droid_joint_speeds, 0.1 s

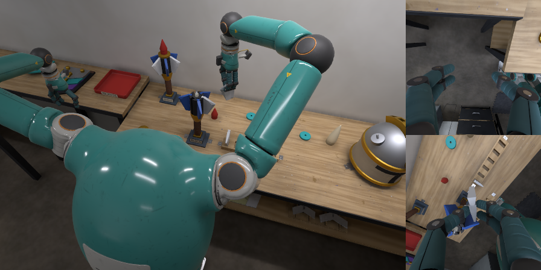R joints 139 54 -112 93 -51 78 16, 463 -116 355, -1 -1 -100, -79 -61 1, 8, tips 0 -13 145, 12 12 147, -12 13 147. L joints 87 115 -93 100 -74 71 -89, 333 574 198, 1 0 -100, 0 -100 0, 68, tips 0 43 146, 12 -42 147, -12 -42 147. Torso joints 471. Base. Camera -277 -239 948, 62 18 -77, 28 -96 0

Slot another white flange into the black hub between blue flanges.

[0.29, -0.52, -0.12, -0.72, 0.43, 0.31, 1.25, 0.96, 0.000, 0.000, 0.000, 0.000, 0.000, 0.000, 0.000, 0.000, 0.000, 0.01, 0.03, 0.01, 0.02, 0.00, 0.01, 0.00, 0.46, 0.000, 0.000, 0.000, 0.000, 0.000, 0.000, 0.000, 0.000, 0.000, -0.004, 0.000, 0.000, 0.00]
